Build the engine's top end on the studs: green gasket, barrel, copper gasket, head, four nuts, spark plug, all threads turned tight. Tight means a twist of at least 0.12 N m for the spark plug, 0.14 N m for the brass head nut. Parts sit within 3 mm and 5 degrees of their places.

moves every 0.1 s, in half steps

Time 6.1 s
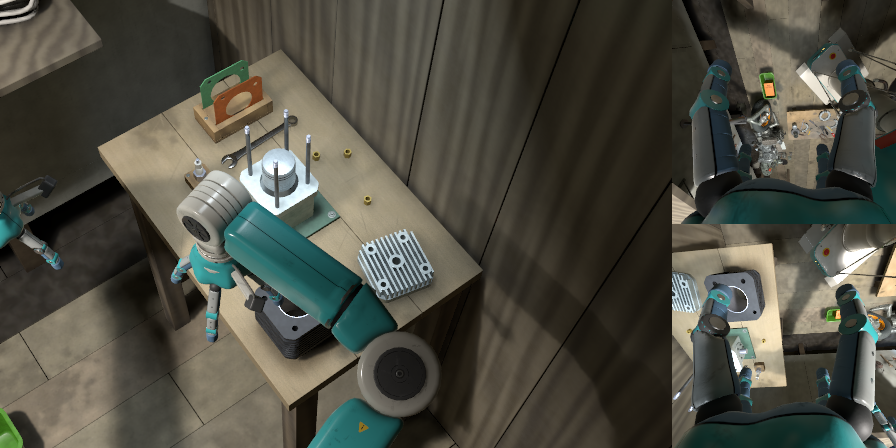C560 R472778390500600500403500522126t500427623i572500623m500572623r428500623e525736343 L391784407499600500598501478126t500573623i573500623m500427623r427500623e323740389

R499498498 L499498498
Li502500499r498500499
Li508500496r492500496
R499496498 Li514500492r486500492
Li519500488r481500488
Li515500491r485500491
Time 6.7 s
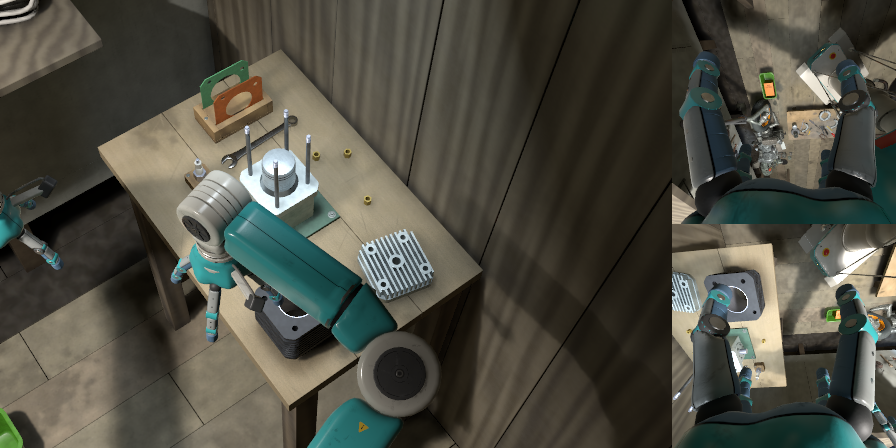C560 R472778390500600500403500522126t500427623i572500623m500572623r428500623e525736343 L391784407499600500598501478126t500573623i585500617m500427623r415500617e323740389

L499496498i511500492r489500492
hold
Li503500497r497500497
hold
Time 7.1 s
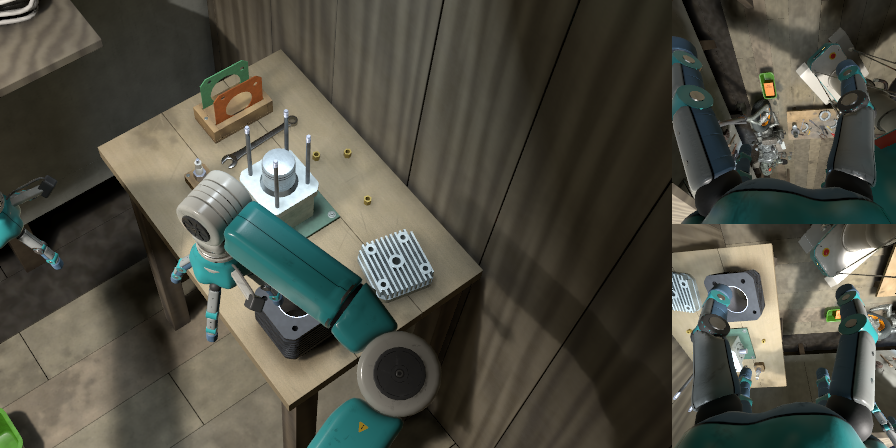C560 R472778390500600500403500522126t500427623i572500623m500572623r428500623e525736343 L391784407499600500598501478126t500573623i595500609m500427623r405500609e323740389

R499490498e501510504 L499490498
R499476496e499518511 L499476498e501498504
R499462496e498514513 L501460497e504494505
R499452498e494504513 L501452497e506482505
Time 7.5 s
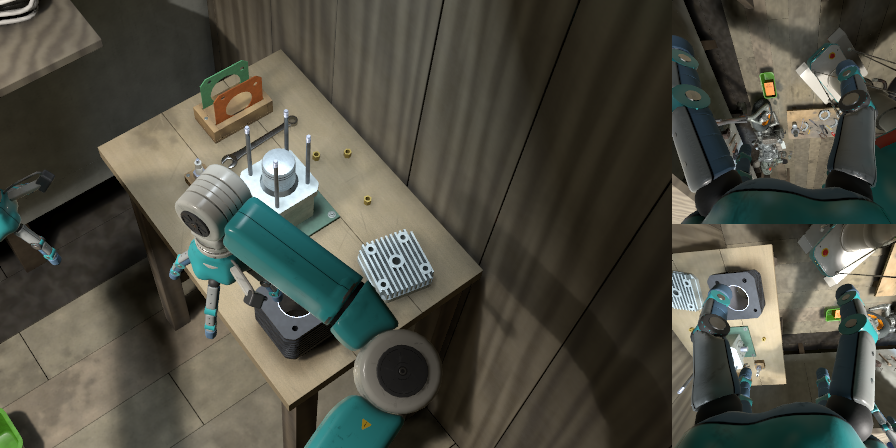C560 R472773390500600500403500522126t500427623i572500623m500572623r428500623e525738345 L392779407499600500598501478126t500573623i596500608m500427623r404500608e323739389

R501452497e493496511 L499452498e503476501
R499462498e492496509 L499460498e503478501
R499478498e492506509 L499476498e501488502
Re494514508 Le501502502
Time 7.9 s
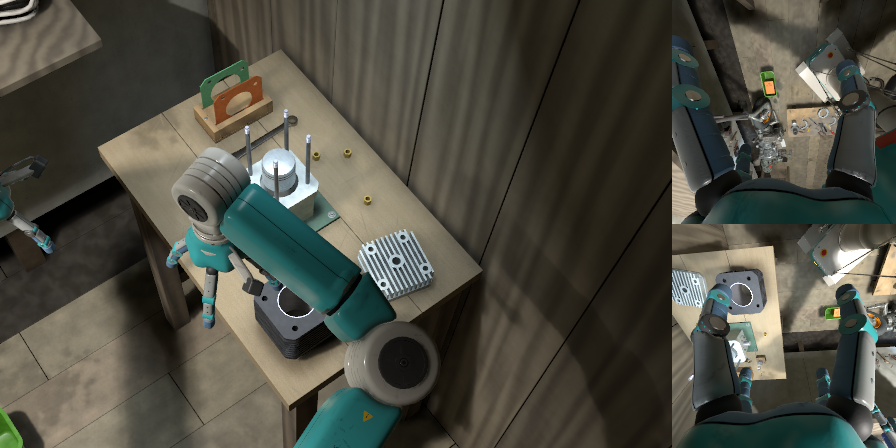C560 R472765390500600500403500522126t500427623i572500623m500572623r428500623e524738347 L391772407499600500598501478126t500573623i596500608m500427623r404500608e324735390

hold
hold
hold
hold
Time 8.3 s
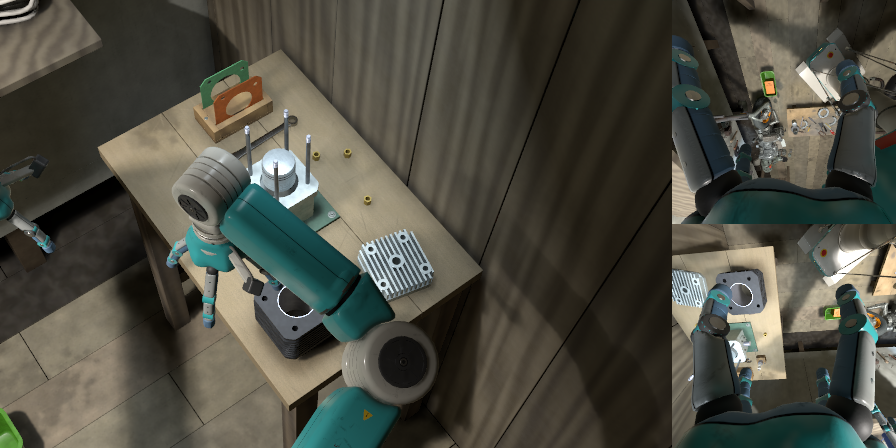C560 R472765390500600500403500522126t500427623i572500623m500572623r428500623e523739347 L391772407499600500598501478126t500573623i596500608m500427623r404500608e324735390

R499496498 B503500503
B515500515
B530501532
R499502509 L498502507 B542502546
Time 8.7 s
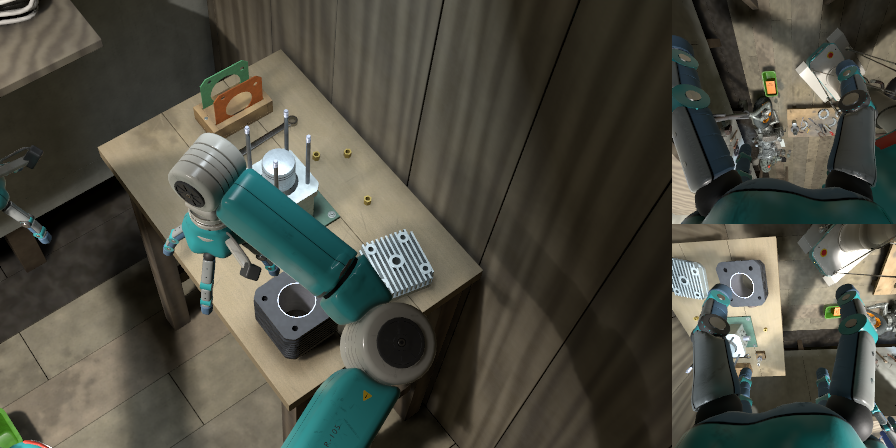C560 R469765397500600500402500519126t500427623i572500623m500572623r428500623e522739358 L388771412499600500598501482126t500573623i596500608m500427623r404500608e321735393

R496500508 B549502553
B549503550
B541505536
R499498498 B528506517
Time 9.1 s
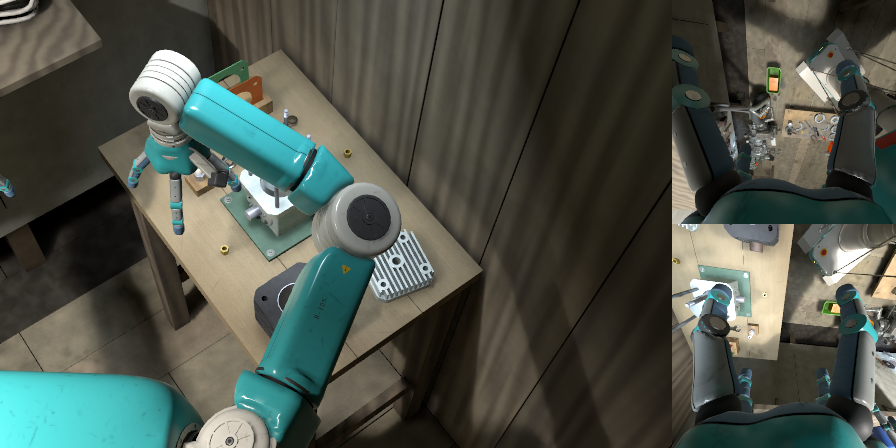C560 R454765428500600500400500501126t500427623i572500623m500572623r428500623e513739397 L372772427499600499600501500126t500573623i596500608m500427623r404500608e309735395

R502496493 L502494493 B513508492
B504509477
R505494490 B502508480
B504507477
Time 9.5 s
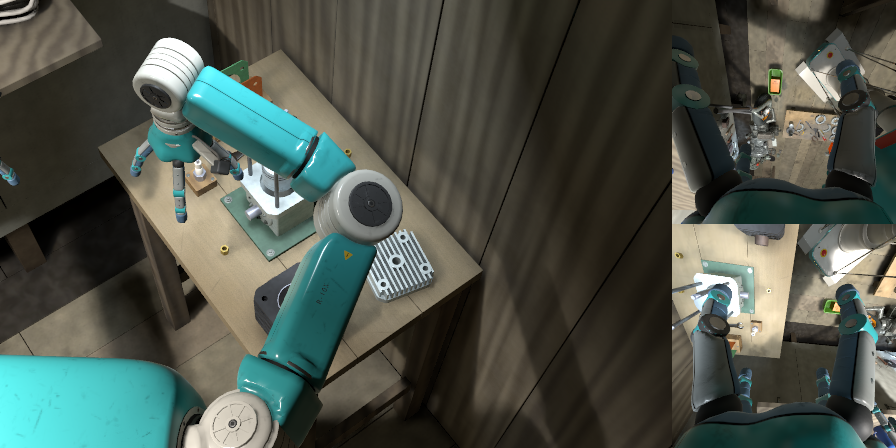C560 R457765429500600500400500503126t500427623i572500623m500572623r428500623e515739399 L375771430499600500600501497126t500573623i596500608m500427623r404500608e311735401

B506506466
R504498499 B507505454
R505496496 B508504447
R501496497 L502498499 B510502441
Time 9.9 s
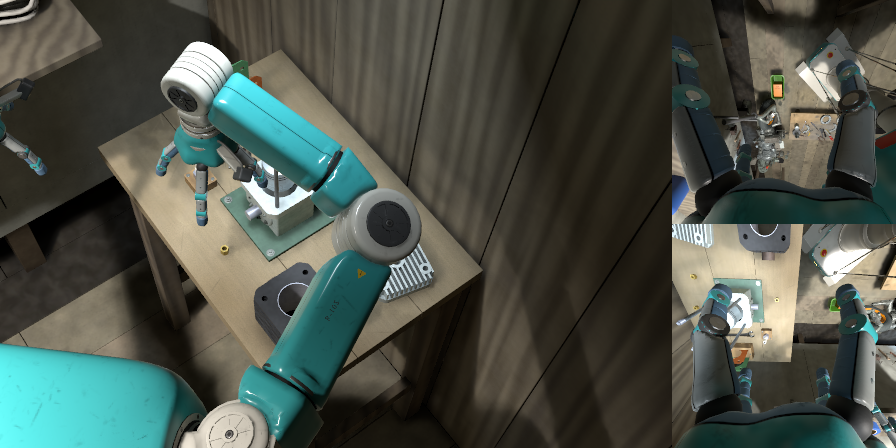C560 R467765428500600500401500514126t500427623i572500623m500572623r428500623e522739391 L385771437499600500599501487126t500573623i596500608m500427623r404500608e319735415

B512500434
R503500501 B513498425
B514496422
B516492423
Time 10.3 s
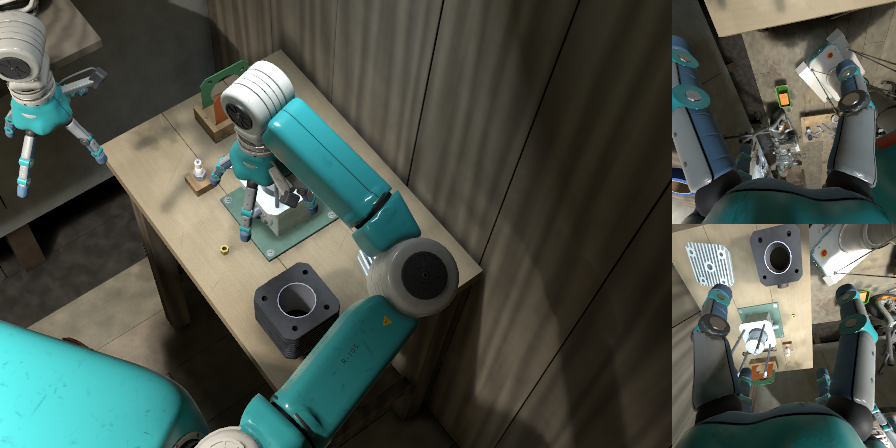C560 R487765420500600500406500534126t500427623i572500623m500572623r428500623e533739372 L409771446499600500594501467126t500573623i596500608m500427623r404500608e340735438

B517489425
B518487430
B518484438
B517481442
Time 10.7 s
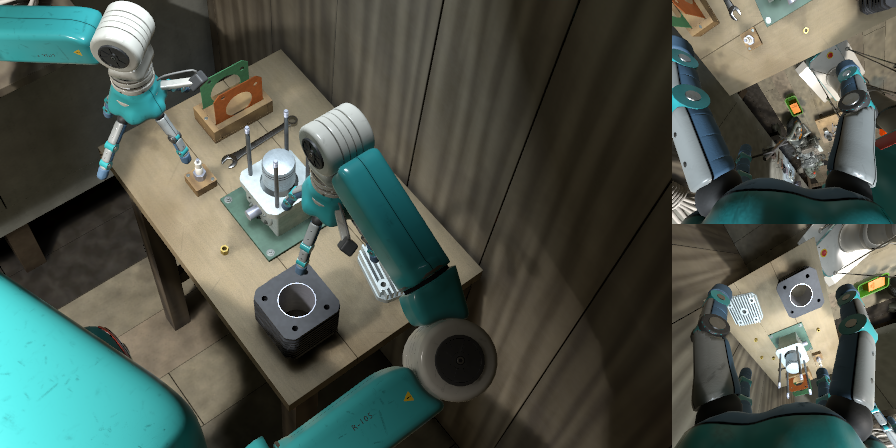C560 R510765405500600500418500558126t500427623i572500623m500572623r428500623e541739347 L442771451499600500582501443126t500573623i596500608m500427623r404500608e373735462

R500498500 B516479442
B515476444
B514473447
B512470451
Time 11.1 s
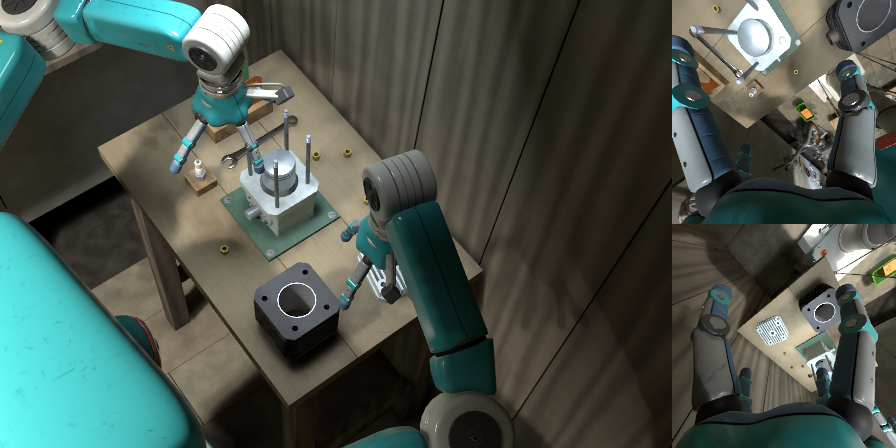C560 R527765389500600500434500575126t500427623i572500623m500572623r428500623e544739325 L472771450499600500566501425126t500573623i596500608m500427623r404500608e408735476

B511467455
B510465461
B509462467
B507460474
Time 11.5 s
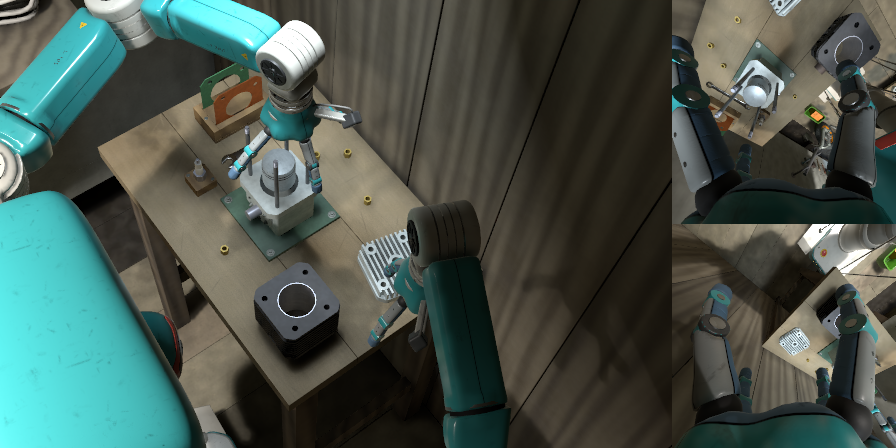C560 R538765373500600500449500586126t500427623i572500623m500572623r428500623e542739307 L495772444499600500551501414126t500573623i596500608m500427623r404500608e437735481

B506458481
R497496499 B506456489
B506455497
R496496501 B505454501
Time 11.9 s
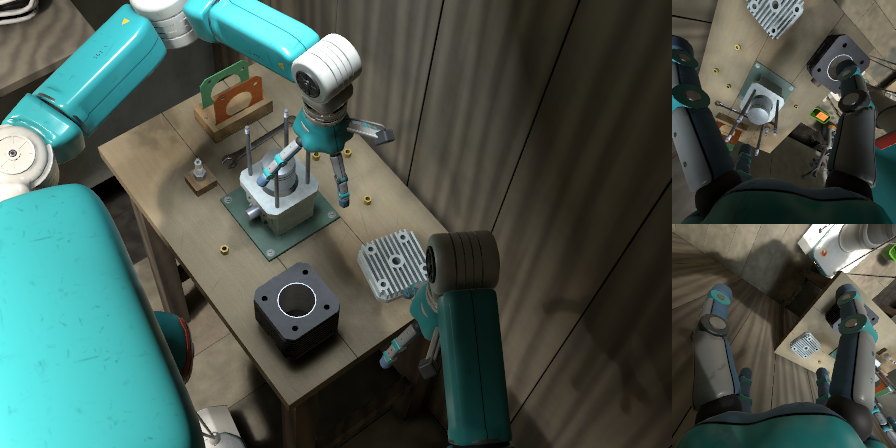C560 R542765366500600500456500590126t500427623i572500623m500572623r428500623e540739300 L504772440499600500544501410126t500573623i596500608m500427623r404500608e449735482

B505454500
L495496497
hold
hold
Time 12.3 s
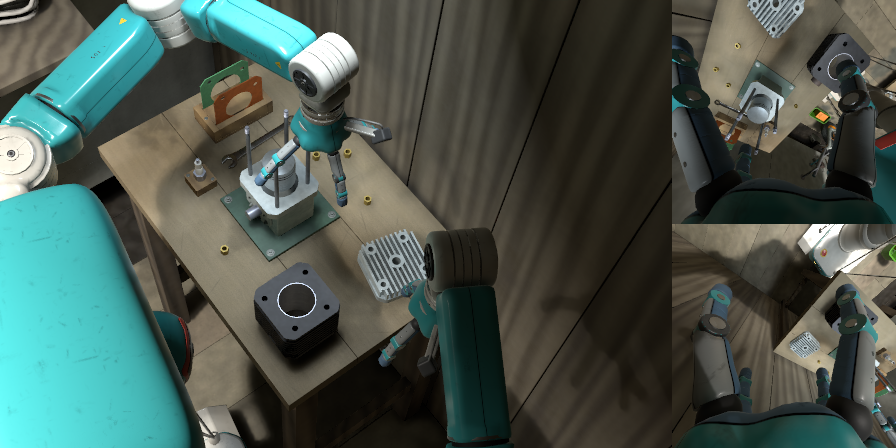C560 R541765367500600500456500590126t500427623i572500623m500572623r428500623e541739301 L504772440499600500545501410126t500573623i596500608m500427623r404500608e448735482

hold
hold
L488498516t500497500m500503500e484490509 B500500500
L477498539500498500500t500489500m500511500e459480524
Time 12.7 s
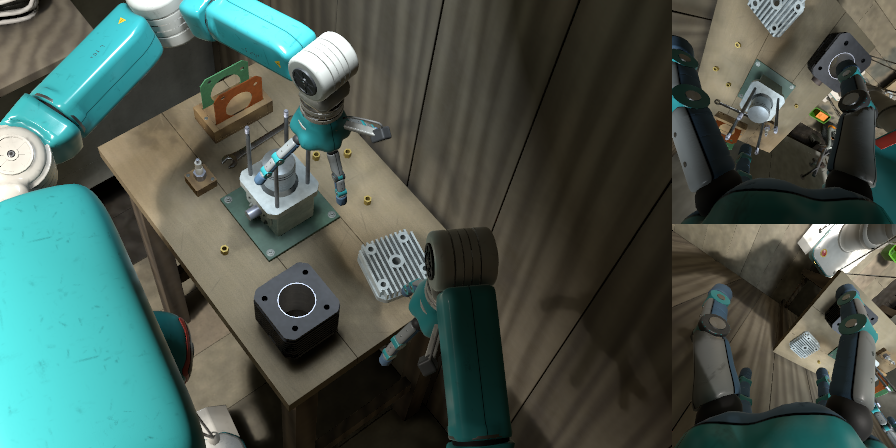C560 R541765366500600500456500590126t500427623i572500623m500572623r428500623e540739300 L503772441499600500544501410126t500572623i596500608m500428623r404500608e447734483

L459494557499498498500t500488500m500512500e443486533
R496498508500498500500 L450494587499492498500t500489500m500511500
R500500515 L446502601500492500500t500493500m500511500
R497496503 L442496596500494500500t500494500m500511500
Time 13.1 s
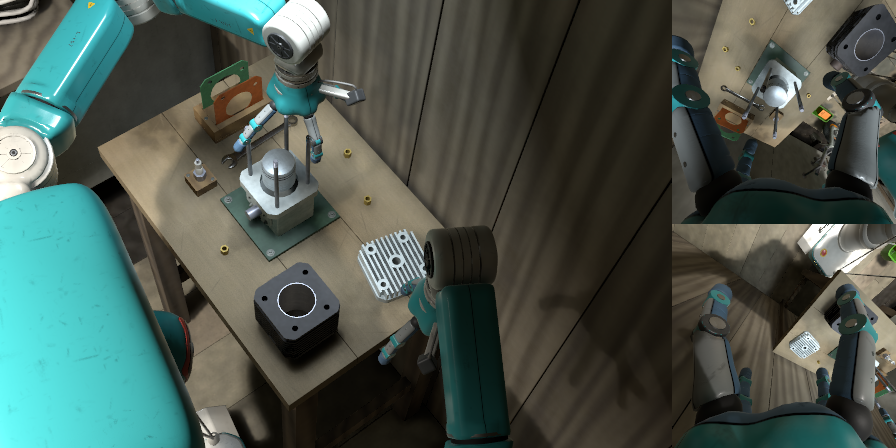C560 R541765368500600499455500590126t500427623i572500623m500572623r428500623e540739301 L493772459500600500549500413103t500558624i596500608m500442624r404500608e430733491

R495494491 L446494588500496500500t500495500m500511500
R499498492 L453500590500496500500t500495500m500511500
R503500495 L456512592500496500500t500494500m500511500
L455524588502496499500t500492500m500512500
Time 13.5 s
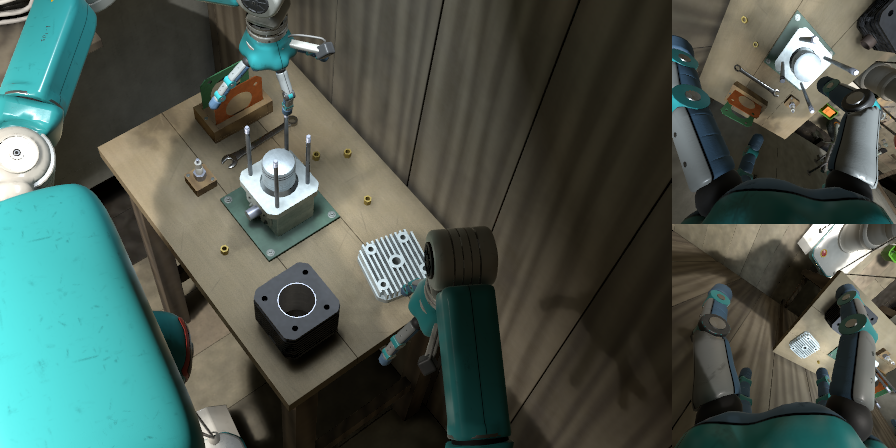C560 R541765367500600500455500589126t500427623i572500623m500572623r428500623e541739301 L483773479500600499551500414083t500552624i596500608m500455624r404500608e414734496

L455544577502494499500t500492500m500512500
L459564570500494500500t500492500m500512500
L463574568500494500500t500493500m500513500
L463572568500494500500t500489500m500513500
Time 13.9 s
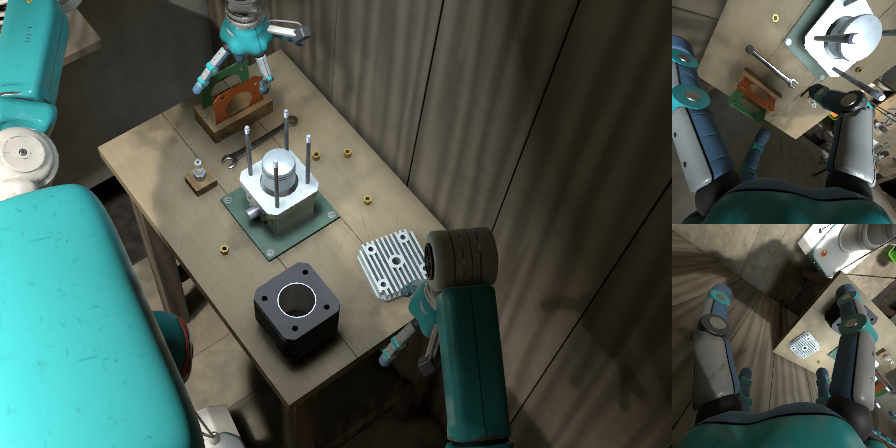C560 R541765367500600500455500589126t500427623i572500623m500572623r428500623e541739301 L474786495500600500555500416060t500542624i596500608m500469624r404500608e402737498

R497496499 L460566572500494500500t500488500m500513500
L457560577t500487499
L457554577502496499500t500487499m500507499
L460548572502494499500t500487499m500505499
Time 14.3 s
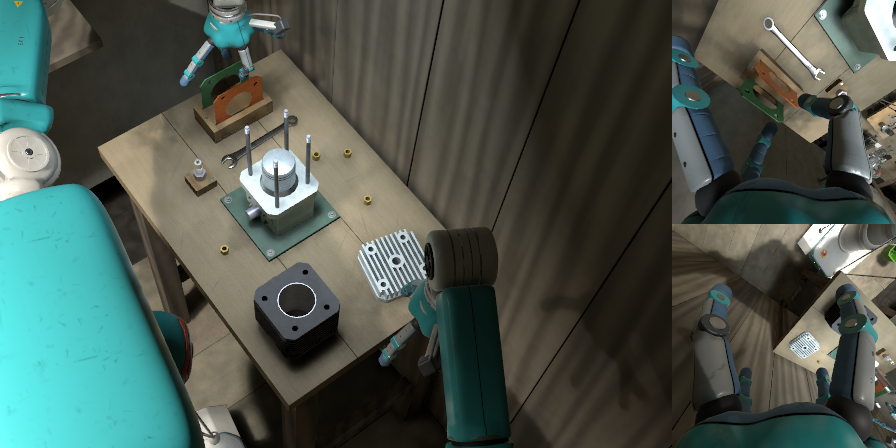C560 R541765367500600500455500589126t500427623i572500623m500572623r428500623e541739301 L465800511500600500558500418033t500527623i596500608m500481624r404500608e394740498

L468538557t500492500m500503499
L476526537500498500500t500494497i499500501m500514494r501500501
L489512518500498500500t500498500i500500501m500501500r500500501
Lt500495498m500506497
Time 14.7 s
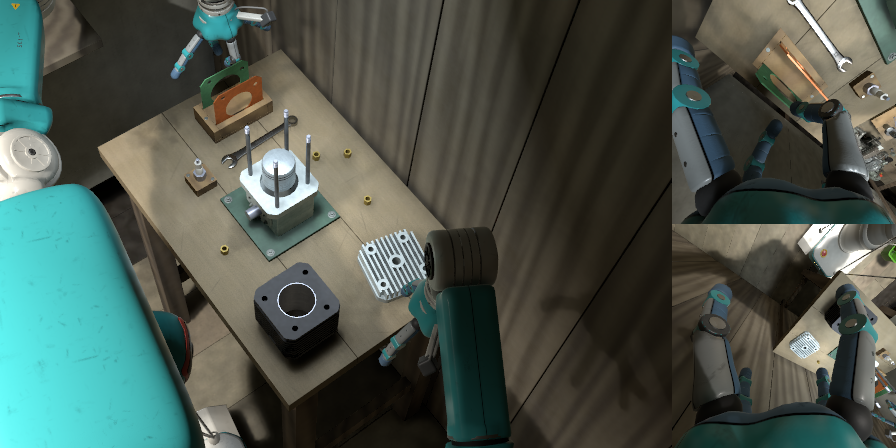C560 R541765367500600500455500589126t500427623i572500623m500572623r428500623e541739301 L460806520500600500560500420015t500518621i596500608m500489621r404500608e392742498

Lt500488495i497500503m500514492r503500503
Lt500500501i500500501m500497501r500500501
L497496499t500498499i498500502m500504498r502500502
Lt500506504i501500499m500488506r499500499
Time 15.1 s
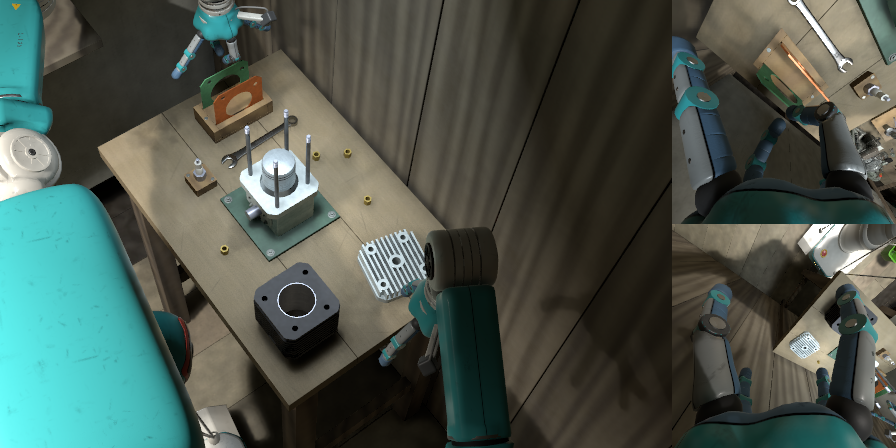C560 R541765367500600500455500589126t500427623i572500623m500572623r428500623e541739301 L460806520500600500560500420008t500513621i595500610m500492619r405500610e392742498

L497504499i501500499r499500499
L497518497
L495530497500502500500t500501501i502500498r498500498
L495536497
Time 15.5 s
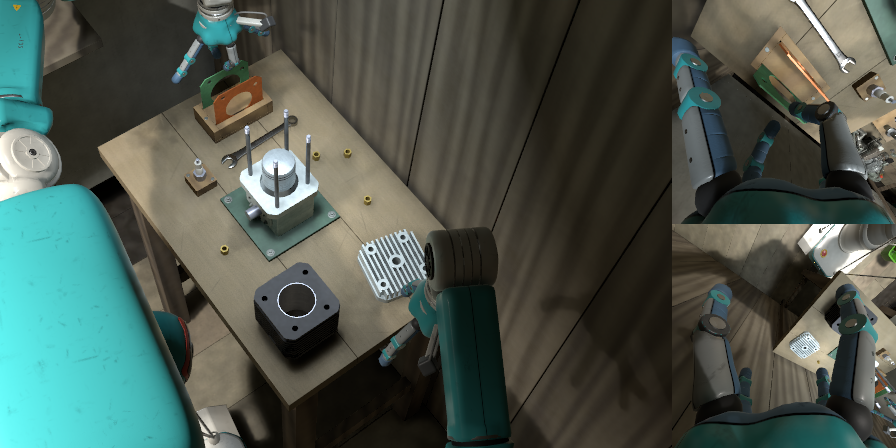C560 R541765367500600500455500589126t500427623i572500623m500572623r428500623e541739301 L459810520500600500559500420019t500516623i595500610m500484623r405500610e392743498

L497534499t500495500m500505500
L497532499
L498522501t500495500
Lt500495500m500506500
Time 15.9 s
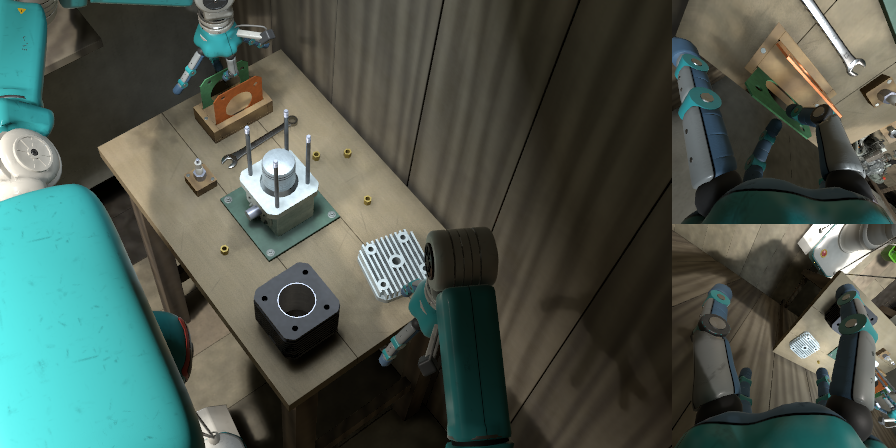C560 R541765367500600500455500589126t500427623i572500623m500572623r428500623e541739301 L459817520500600500559500419010t500512623i594500610m500488623r406500610e393746498

Lt500495500m500505500
Lt500495500m500505500
Lt500495500m500506500
Lt500498499m500502499
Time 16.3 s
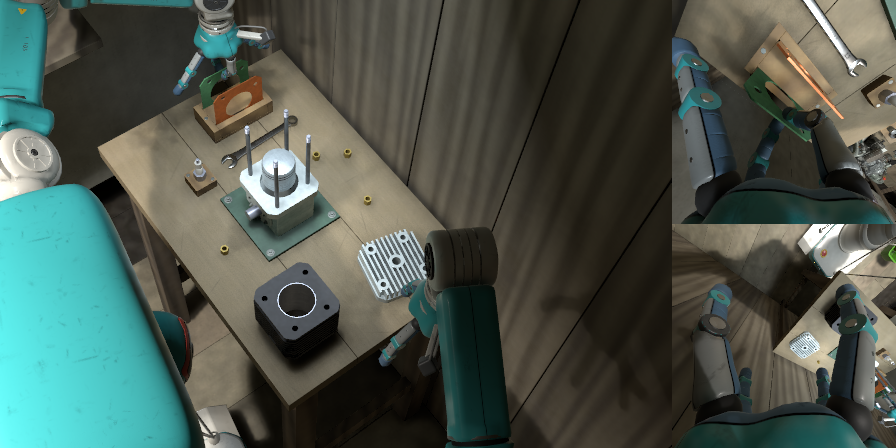C560 R541765367500600500455500589126t500427623i572500623m500572623r428500623e541739301 L459817520500600500559500419000t500506624i594500610m500493624r406500610e393746498

Lt500488492i500500499m500519487r500500499
Lt500477481i498500502m500532470r502500502
Lt500472474i496500504m500538458r504500504
Lt500473475i495500504m500537460r505500504
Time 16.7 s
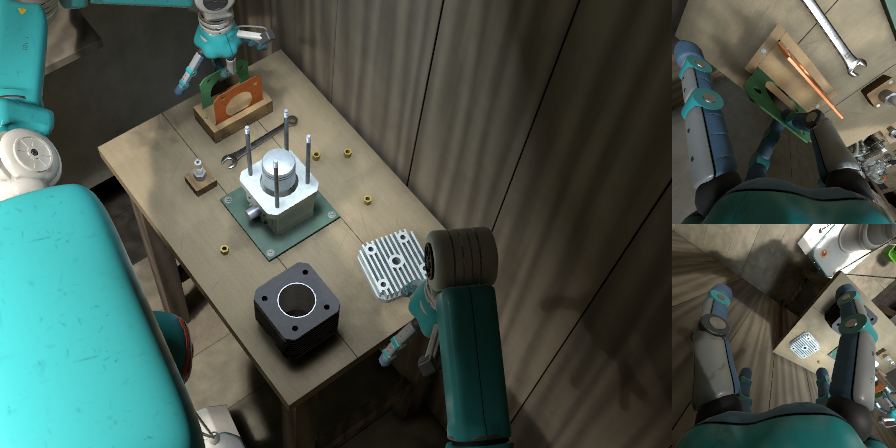C560 R541765367500600500455500589126t500427623i572500623m500572623r428500623e541739301 L459817520500600500559500419000t500504622i592500613m500495622r408500613e393746498

Lt500474477i495500504r505500504
L499496498i495500503r505500503
hold
hold
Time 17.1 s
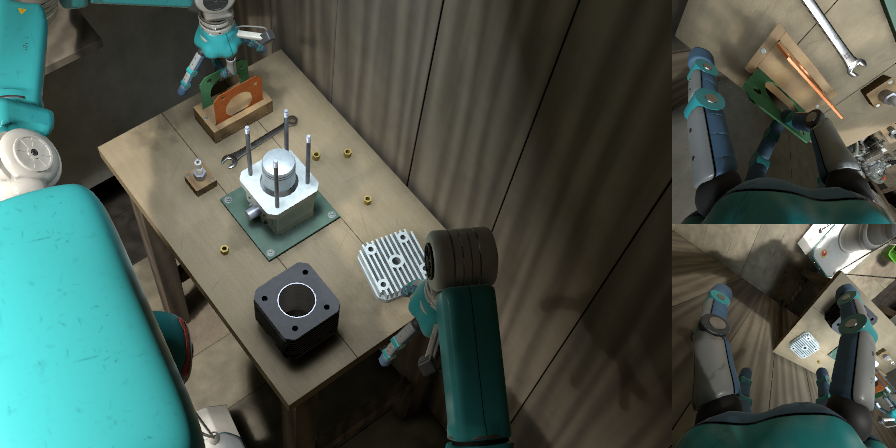C560 R541765367500600500455500589126t500427623i572500623m500572623r428500623e541739301 L459817520500600500559500419000t500504621i585500617m500495622r415500617e393746498

L497496499i495500503r505500503
hold
L497494499i494500503r506500503
L499478498
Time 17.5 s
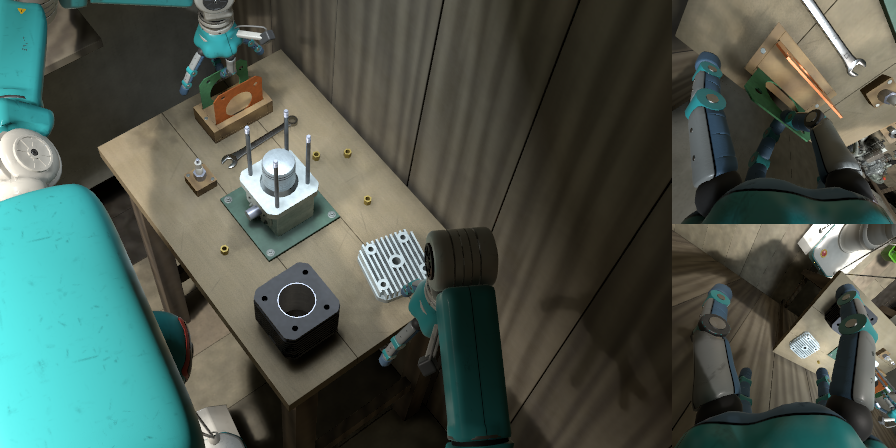C560 R541765367500600500455500589126t500427623i572500623m500572623r428500623e541739301 L459817520500600500559500419000t500504621i581500620m500495622r419500620e392746498

L499458498
L497442499497500497500i496500502r504500502
L496430501494500494500
L499414503483500486500
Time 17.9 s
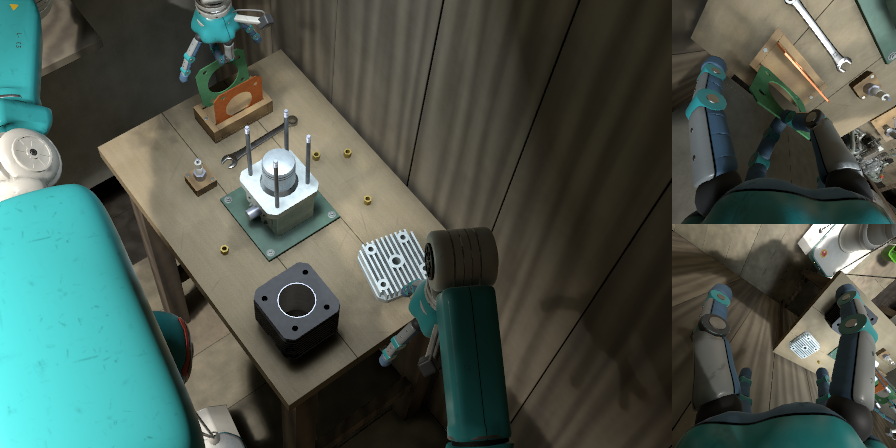C560 R541765367500600500455500590126t500427623i572500623m500572623r428500623e541739301 L459806520502600498559497419000t500504621i576500622m500495622r424500622e390741498

L496402501473500481500
L496394501469500476500
L496394501469500476500
L497394497467500475500
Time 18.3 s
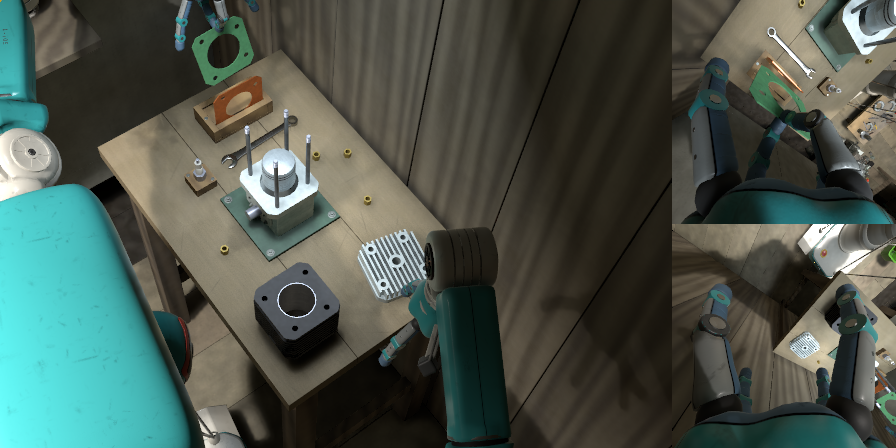C560 R541765367500600500455500590126t500427623i572500623m500572623r428500623e541739301 L459784520518596477557471423000t500504621i575500622m500495622r425500622e387736496

L503396489464500474500e501482497
L510406472461500470500
L518418450459500469500
L524442429459500469500
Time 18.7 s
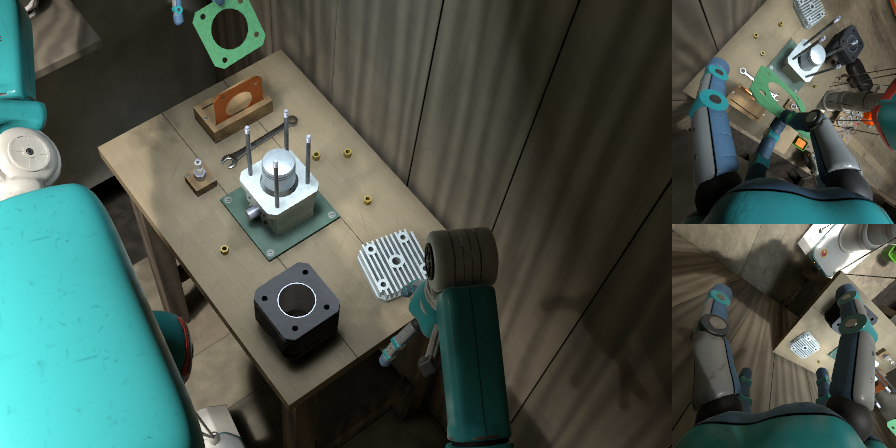C560 R541765367500600500455500590126t500427623i572500623m500572623r428500623e541739301 L462764513537579451547439436000t500504621i575500622m500495622r425500622e386733495

L531464414459500471500
L537482406462500474500
L539494406467500475500
L537500404467500475500
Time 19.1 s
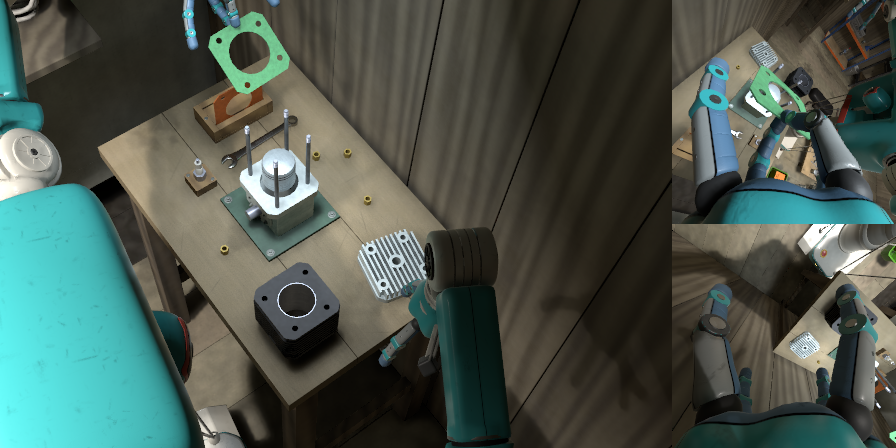C560 R541765367500600500455500590126t500427623i572500623m500572623r428500623e541739301 L470759493551554433532416456000t500504621i575500622m500495622r425500622e380733494

L537506406467500475500
L534526416464500474500
L526552431462500472500
L515576462464500474500e517552514
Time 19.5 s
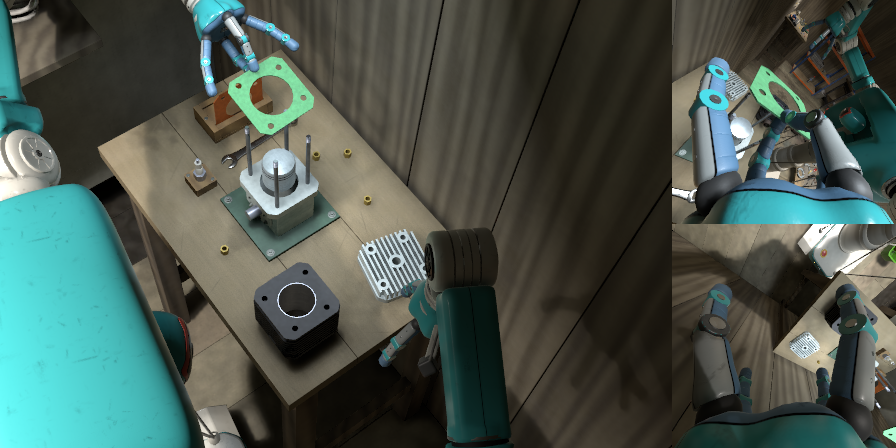C560 R541765367500600500455500590126t500427623i572500623m500572623r428500623e541739301 L478765475558524422514403481000t500504621i575500622m500495622r425500622e379738495

L505584488469500476500e521568514
L501570497477500482500e516564510
L497550499486500488500
L497522499494500494500
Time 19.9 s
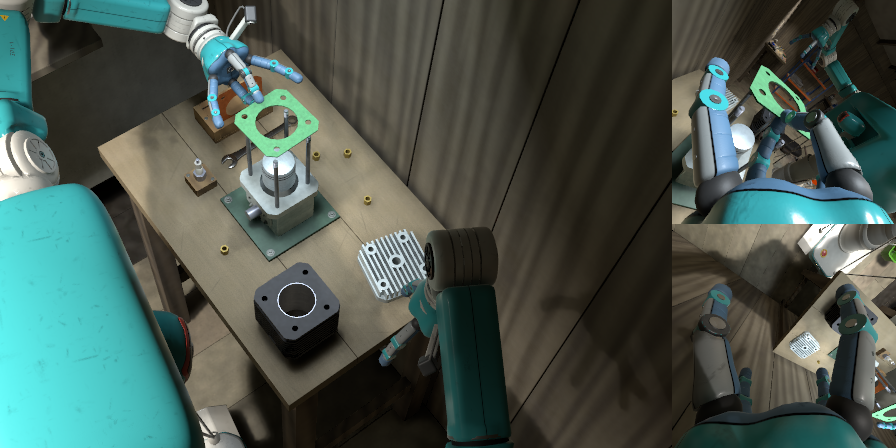C560 R541765367500600500455500590126t500427623i572500623m500572623r428500623e541739301 L479779473560502420501400499000t500504621i575500622m500495622r425500622e383750497

L497504499
hold
hold
L500500500
